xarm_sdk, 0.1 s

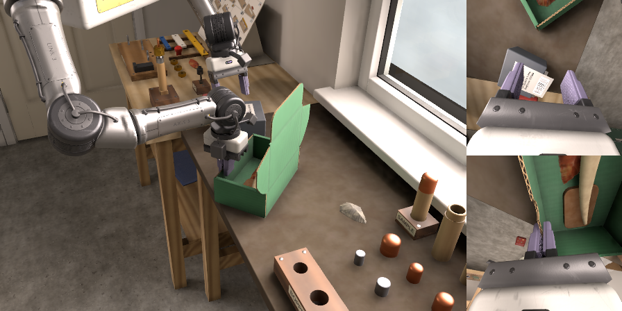R 466 -123 65, 0 0 -100, 100 6 0, 3. L 375 53 169, 28 -13 -95, -60 -79 -7, 65. Base. Camera 952 -883 738, -43 70 -58, 86 52 -1
right.set_servo_cartesian([465.8, -123.5, 65.1, 179.9, 0.1, 93.7])
right.set_gripper_position(25)
left.set_servo_cartesian([375.2, 52.9, 169.1, -175.8, -17.4, -38.5])
left.set_gripper_position(591)
base.move(0.0, 0.0, 0.0)

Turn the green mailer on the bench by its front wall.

right.set_servo_cartesian([461.7, -116.6, 65.1, 179.9, 0.1, 81.2])
right.set_gripper_position(30)
left.set_servo_cartesian([375.1, 52.7, 169.1, -175.7, -17.4, -38.5])
